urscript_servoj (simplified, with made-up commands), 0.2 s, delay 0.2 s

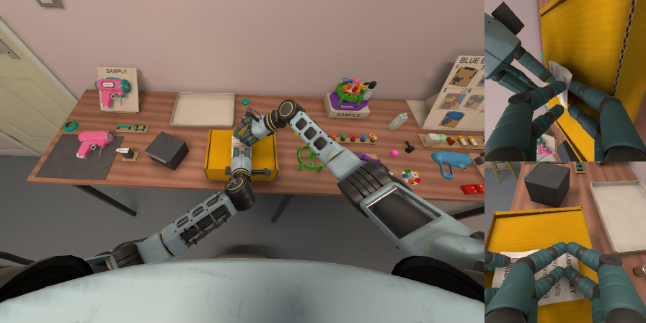R joints 43 10 -43 52 80 -60 16, 573 10 119, 11 74 -67, 99 -12 3, 0, tips 19 -5 131, 19 9 131, -19 5 129, -19 -8 130. L joints 6 8 -54 97 -41 -62 65, 485 2 118, 85 -1 -53, -53 2 -85, 2, tips 19 11 131, 19 -8 130, -19 -9 130, -19 12 131. Torso joints 807. Base. Head 0 60. Camera 120 -1 710, 50 0 -87, 0 -100 0
right: servoj([0.7469, 0.1765, -0.7569, 0.9058, 1.3933, -1.0537, 0.2807])
right: rq_move(255)
right: set_thumb([0.019, -0.005, 0.131])
right: set_index([0.019, 0.009, 0.131])
right: set_middle([-0.019, 0.005, 0.129])
right: set_ring([-0.019, -0.008, 0.130])
left: servoj([0.1077, 0.1396, -0.9479, 1.6843, -0.7216, -1.0851, 1.1351])
left: rq_move(249)
left: set_thumb([0.019, 0.011, 0.131])
left: set_index([0.019, -0.008, 0.130])
left: set_middle([-0.019, -0.009, 0.130])
left: set_ring([-0.019, 0.012, 0.131])
set_torso([0.807])
set_base([0.000, 0.000, 0.0000])
set_head([0.0010, 1.0454])

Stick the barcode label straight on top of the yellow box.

right: servoj([0.7466, 0.1716, -0.7554, 0.8905, 1.3957, -1.0497, 0.2666])
right: set_thumb([0.019, -0.003, 0.130])
right: set_index([0.019, 0.006, 0.130])
right: set_middle([-0.019, 0.004, 0.129])
right: set_ring([-0.019, -0.005, 0.129])
left: servoj([0.0949, 0.1437, -0.9534, 1.6991, -0.7290, -1.0946, 1.1359])
left: rq_move(248)
left: set_index([0.019, -0.009, 0.131])
left: set_ring([-0.019, 0.012, 0.130])
set_base([0.000, 0.000, -0.0001])
